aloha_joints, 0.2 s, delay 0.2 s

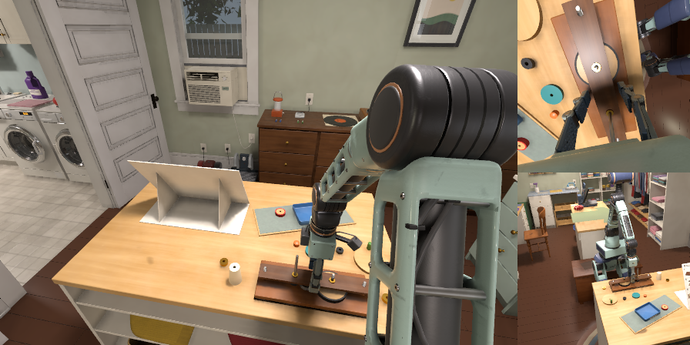R joints 12 25 6 119 -4 37 99, 442 -48 69, -1 1 -100, -98 21 1, 64. Torso joints 385. Base. Camera 10 131 684, 85 -4 -52, -4 -100 0
[0.205, 0.437, 0.101, 2.074, -0.062, 0.640, 1.723, 0.46, 0.385, 0.000, 0.000, 0.000]

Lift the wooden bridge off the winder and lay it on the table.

[0.206, 0.438, 0.102, 2.074, -0.064, 0.640, 1.716, 0.25, 0.385, 0.000, 0.000, 0.000]
